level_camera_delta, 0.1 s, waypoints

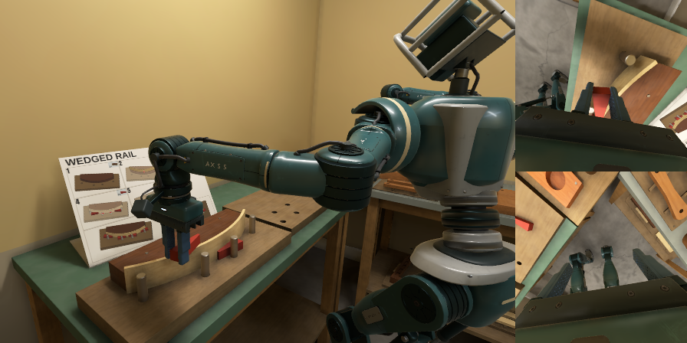R 512 186 1117, 0 100 0, 94 0 34, 110. L -157 313 503, -1 100 1, -84 -1 54, 29. Base. Camera 437, 1 26 97, 100 -2 0

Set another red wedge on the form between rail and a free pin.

R500500500 L500540500500501499471 B500500500
